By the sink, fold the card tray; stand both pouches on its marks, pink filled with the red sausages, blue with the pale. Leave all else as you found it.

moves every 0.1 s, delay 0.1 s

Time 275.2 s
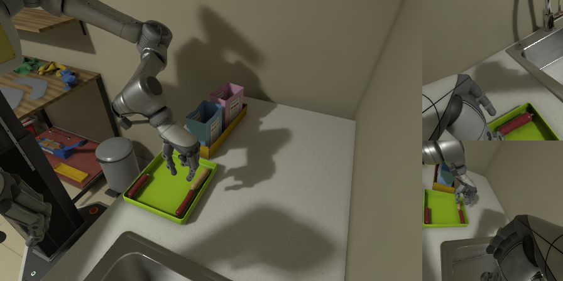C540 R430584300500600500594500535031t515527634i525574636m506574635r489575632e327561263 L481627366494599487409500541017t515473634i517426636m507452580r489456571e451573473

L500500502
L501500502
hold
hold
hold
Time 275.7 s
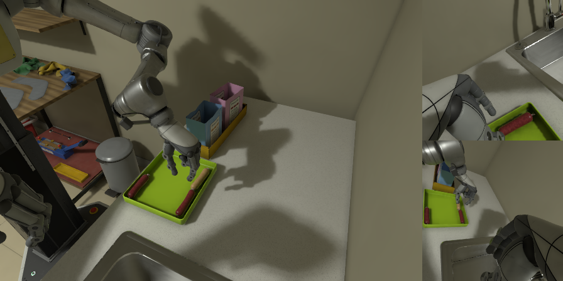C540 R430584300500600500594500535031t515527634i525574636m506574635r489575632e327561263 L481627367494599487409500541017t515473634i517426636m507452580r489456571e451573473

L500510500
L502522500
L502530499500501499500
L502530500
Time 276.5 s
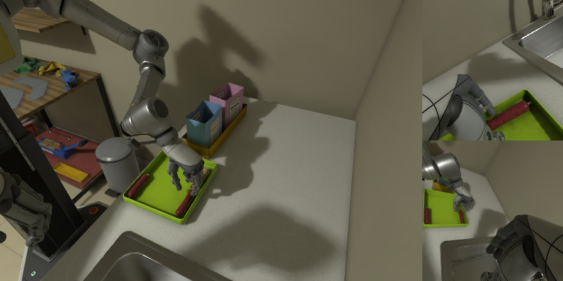C540 R430584300500600500594500535031t515527634i525574636m506574635r489575632e327561263 L482643366495599488409500541017t515473634i517426636m507452580r489456571e447580471

L497506502500500500500
L497506502
L497506502
L498505502
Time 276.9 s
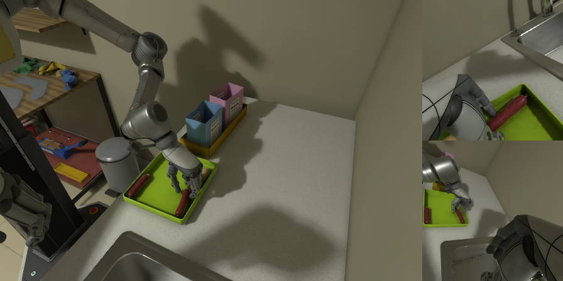C540 R430584300500600500594500535031t515527634i525574636m506574635r489575632e327561263 L481646366495599488409500541017t515473634i517426636m507452580r489456571e446582471

L498503501
hold
hold
Lt500498500i499503500
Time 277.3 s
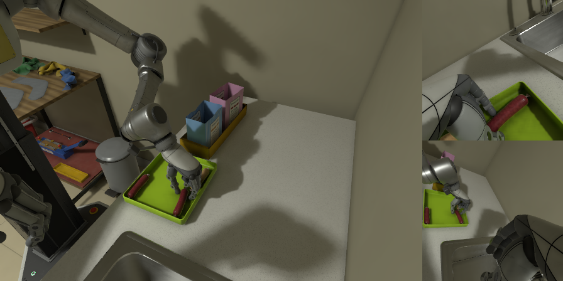C540 R430584300500600500594500535031t515527634i525574636m506574635r489575632e327561263 L481647366495599488409500541017t515473634i517426636m507452580r489456571e445583471

Lt501495500i500506500
Li500506500
Lt501495500
Lt500498499i500504499
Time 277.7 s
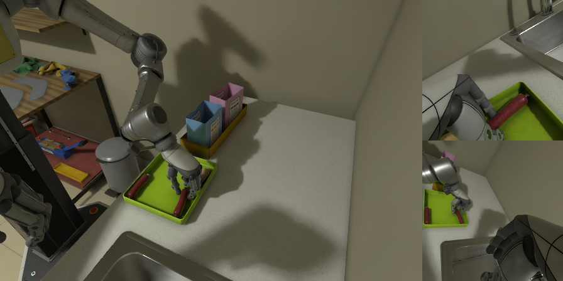C540 R430584300500600500594500535031t515527634i525574636m506574635r489575632e327561263 L481647366495599488409500541011t515469634i516431636m507452580r489456571e445583471

Lm500501499r500500499
Lt500498499i501504499m500501498r500500498
Lt500497500
hold
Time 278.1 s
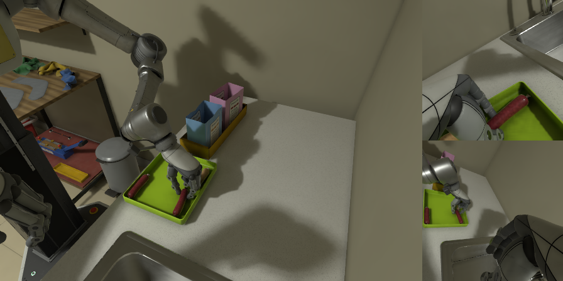C540 R430584300500600500594500535031t515527634i525574636m506574635r489575632e327561263 L481647366495599488409500541009t515469634i517433635m507453578r489456570e445583471

hold
Lm500500499r500500499
L499497501
L499485502
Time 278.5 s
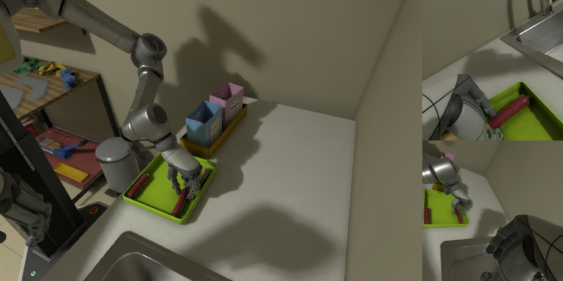C540 R430584300500600500594500535031t515527634i525574636m506574635r489575632e327561263 L481647366495599488409500541009t515468634i517433635m507453577r489456569e445583471

L500471502e510485503
L501461505e514478505
L503456509501501500500
L506454519502503500500
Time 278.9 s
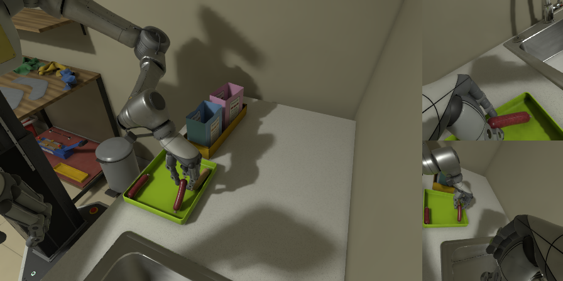C540 R430584300500600500594500535031t515527634i525574636m506574635r489575632e327561263 L481635368495599488409500541009t515468634i517433635m507453577r489456568e448578473

L509454527502504499500
L510455532502504499500
L511455534502505499500e509462530
L511455534502505499500e507459530
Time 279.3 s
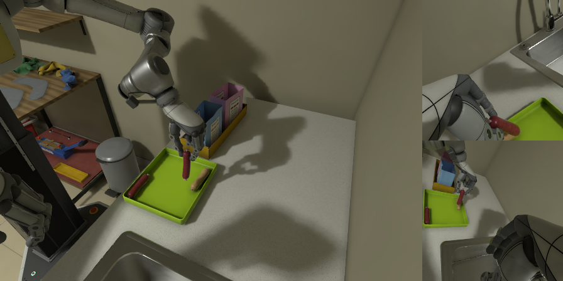C540 R430584300500600500594500535031t515527634i525574636m506574635r489575632e327561263 L485617379496599490411501546009t515468634i517433635m507453577r489456568e453566483

L512456534502505499500
L513461538503504499500
L515468543502504500500
L516478548501503500500
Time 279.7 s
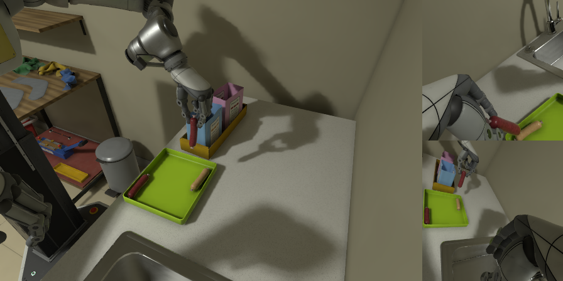C540 R430584300500600500594500535031t515527634i525574636m506574635r489575632e327561263 L490600394497600494415501552009t515468634i517433635m507453577r489456568e454550497

L517488552501502500500
L517495553e483475535
L518498553
L518499553501500500500
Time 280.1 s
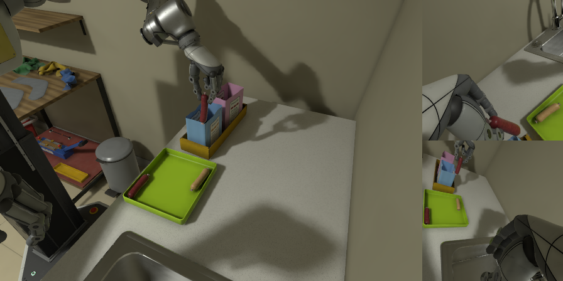C540 R430584301500600500594500535031t515527634i525574636m506574635r489575632e327561263 L498595415497600495416500554009t515468634i517433635m507453577r489456568e447538514

L518499552501501500500
L518499552
L518499553
L518499553501501499500
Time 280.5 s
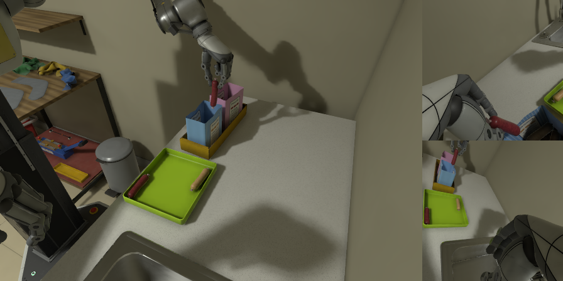C540 R430584301500600500594500535031t515527634i525574636m506574635r489575632e327561263 L506595438497600496417500555009t515468634i517433635m507453577r489456568e438529526

L517499551
L513499543
L510499532
L505499517
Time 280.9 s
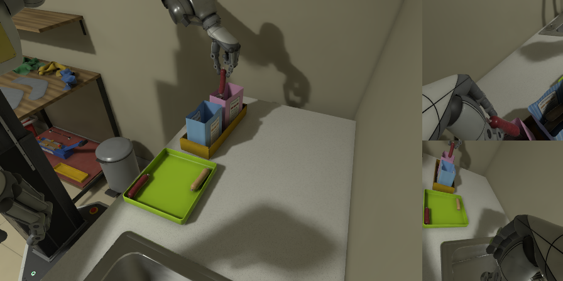C540 R430584301500600500594500535031t515527634i525574636m506574635r489575632e327561263 L512595458498600496417500556009t515468634i517433635m507453577r489456568e431522533

hold
hold
hold
hold
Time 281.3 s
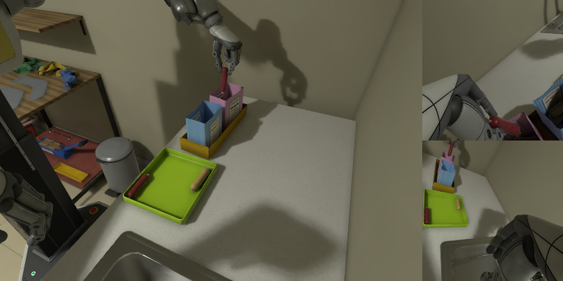C540 R430584301500600500594500535031t515527634i525574636m506574635r489575632e327561263 L514596460498600496417500556009t515468634i517433635m507453577r489456568e430520534

hold
hold
L497498499
hold
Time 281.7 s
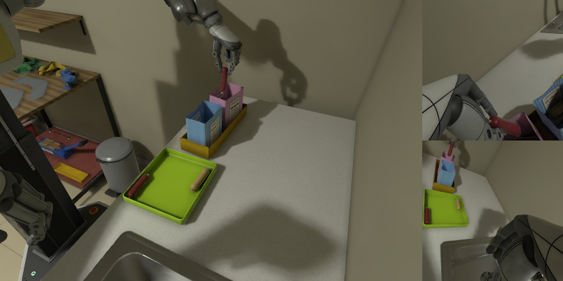C540 R430584301500600499594500535031t515527634i525574636m506574635r489575632e327561263 L513596460498600497417500556009t515468634i517433635m507453577r489456568e430520534

hold
hold
L499515500
L500532501500501500500e507516495
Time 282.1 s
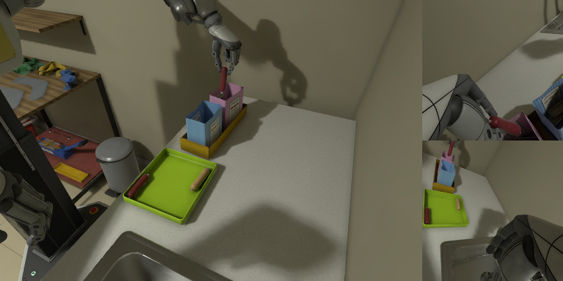C540 R430584301500600500594500535031t515527634i525574636m506574635r489575632e327561263 L513595460498600497417500556009t515468634i517433635m507453577r489456568e430520534

L499543501
L499543500
L498539500
L498531500
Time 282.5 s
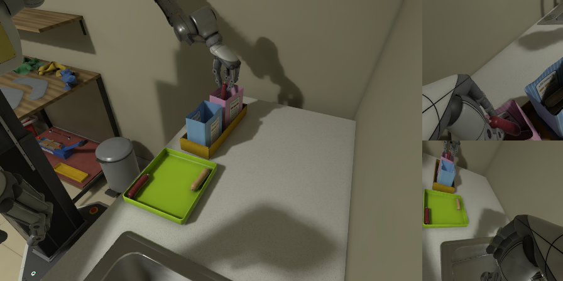C540 R430584301500600500594500535031t515527634i525574636m506574635r489575632e327561263 L513614460497600497418500557009t515468634i517433635m507453577r489456568e432529532

L498524500
L498519500i500502500
L499511500t500499500i500501500
Lt500501500i500499500
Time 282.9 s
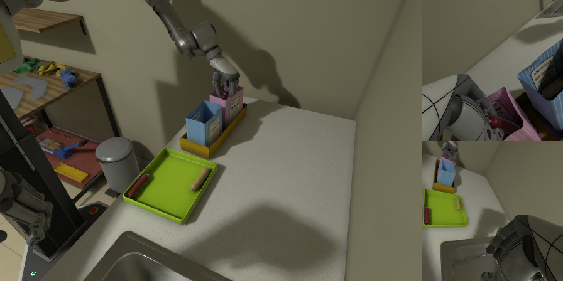C540 R430584301500600499594500535031t515527634i525574636m506574635r489575632e327561263 L513624460497600497418500557009t515468634i517433636m507453577r489456568e433536530

hold
Lt500501500i500499500
Lt500501500i500499500
Lt499503500i499495500m500500501r500500501
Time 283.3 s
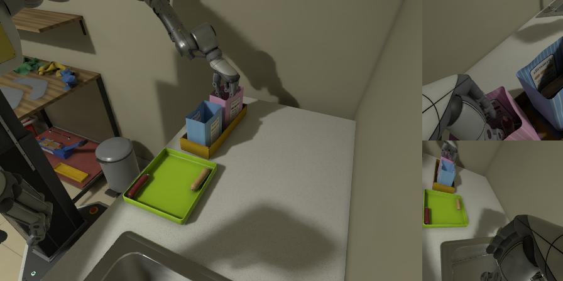C540 R430584301500600500594500535031t515527634i525574636m506574635r489575632e327561263 L513624460498600497418500557010t515469634i517432636m507453577r489456568e433537530

Lm500500502r500500502
Lt500501500m499500502r500500503
Lm499500502
hold
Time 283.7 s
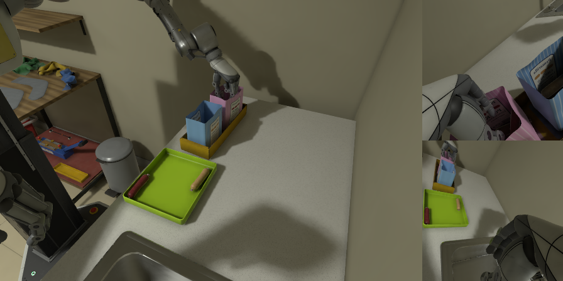C540 R430584301500600500594500535031t515527634i525574636m506574635r489575632e327561263 L513624460498600497418500557015t515472634i516428636m507453579r489456570e433537530

hold
L498483500t500502500i500498500
L498466499
L495457490
L491459479
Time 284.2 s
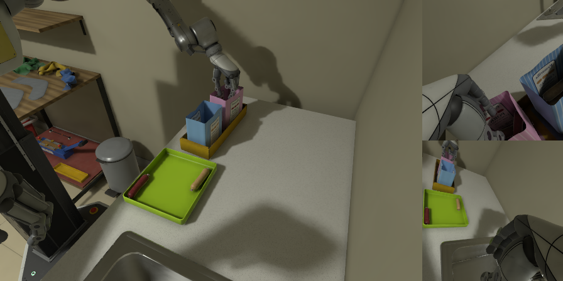C540 R430584301500600499594500535031t515527634i525574636m506574635r489575632e327561263 L513618460498600497418500557017t515473634i517426636m506453580r489456571e432533531

L487473465
L484490453500499500500e515511485
L482500448e518522480
L482502447e518524478
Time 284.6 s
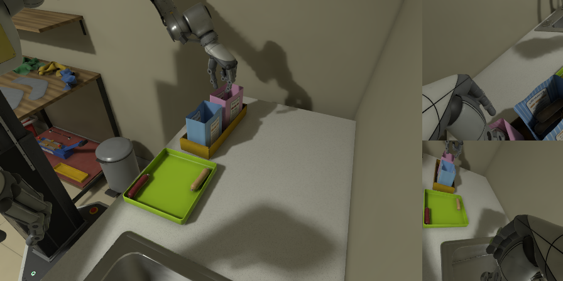C540 R429584301500600499594500535031t515527634i525574636m506574635r489575632e327561263 L509607447498600497417500556017t515473634i517426636m506453580r489456571e435531529

L481501448
L481501448500499500500
L480501448
L481501448
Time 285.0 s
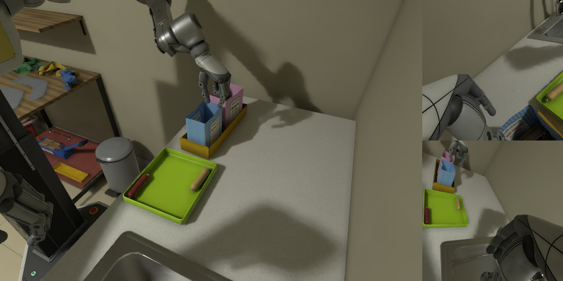C540 R430584301500600500594500535031t515527634i525574636m506574635r489575632e327561263 L503608428498600497417500556017t515473634i517426636m506453580r489456571e442541519

L481503449
L482506450500499499500e517523459
L482511451
L483518453500498500500
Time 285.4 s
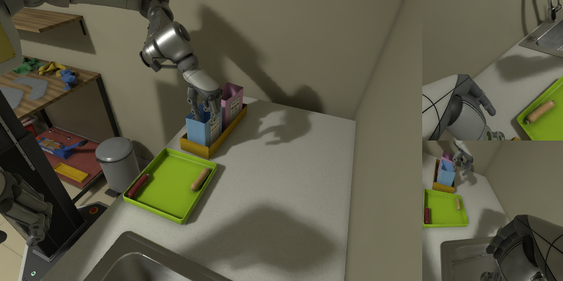C540 R430584301500600499594500535031t515527634i525574636m506574635r489575632e327560263 L495609403498600497416500554017t515473634i517426636m506453580r489456571e450551505

L484527457501497500500
L486532461501497499500
L488530468500497499500
L490524477500498499500e498520473
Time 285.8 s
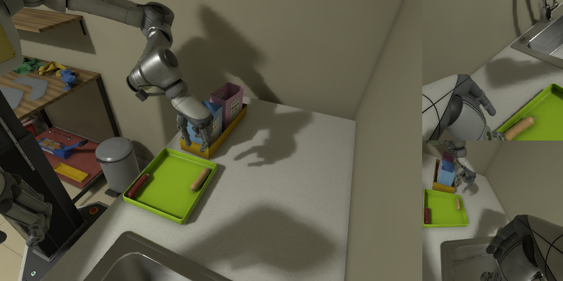C540 R430584300500600500594500535031t515527634i525574636m506574635r489575632e327560263 L489620384498600498414499551017t515473634i517426636m506453580r489456571e452564487

L494514489e499510485
L497504497e500503494
L499500501
hold
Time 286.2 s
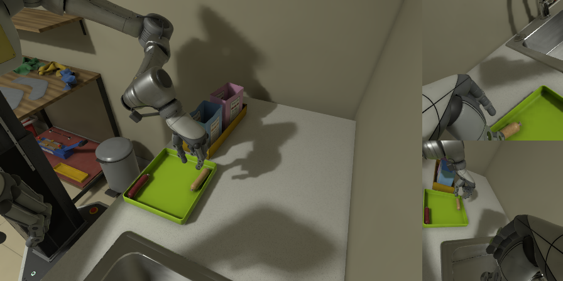C540 R430584300500600500594500535031t515527634i525574636m506574635r489575632e327561263 L486627377499600499413500550017t515473634i517426636m506453580r489456571e452569480

hold
hold
L500499502
L501499502
hold
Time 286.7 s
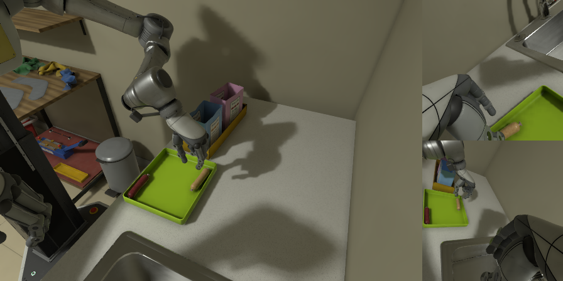C540 R430584300500600500594500535031t515527634i525574636m506574635r489575632e327561263 L487627378499600499413500550017t515473634i517426636m506453580r489456571e452569480

hold
hold
L498511500
L498523500
L498530500500499500500
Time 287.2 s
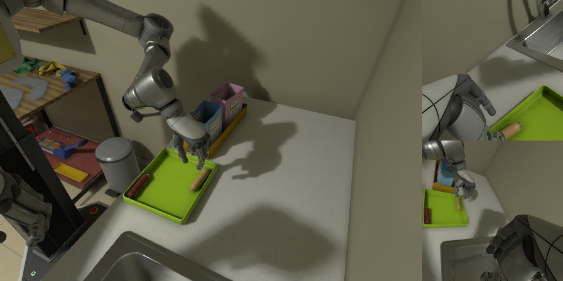C540 R430584300500600500594500535031t515527634i525574636m506574635r489575632e327561263 L487627378499600498413500550017t515473634i517426636m506453580r489456571e451570480

L498530500
L498525500499500500500
L499518501e496507497
L499513502
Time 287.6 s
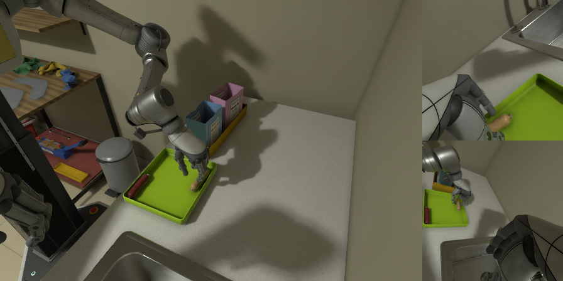C540 R430584300500600500594500535031t515527634i525574636m506574635r489575632e327561263 L486641377499600498413500549017t515473634i517426636m506453580r489456571e448577478

L499510502
L498509502
L498508502
L498505501
